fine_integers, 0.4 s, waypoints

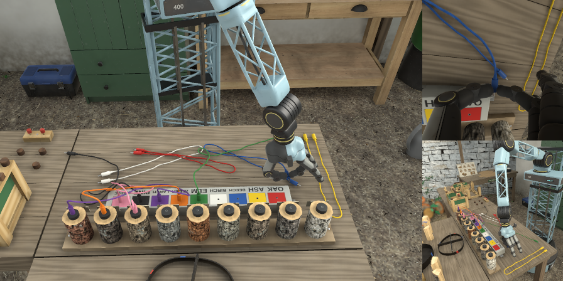R 734 150 852, 4 17 -98, 17 97 18, 5, tips 0 -11 158, 30 99 175, 0 17 159, -30 99 175. Camera 1418 -291 1751, -70 19 -69, 28 96 -1
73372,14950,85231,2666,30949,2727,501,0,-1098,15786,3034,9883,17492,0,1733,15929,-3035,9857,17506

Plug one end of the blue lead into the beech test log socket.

73348,13903,96685,-573,30234,860,17,0,827,14341,3034,9692,17588,0,-1181,14015,-3034,9572,17631
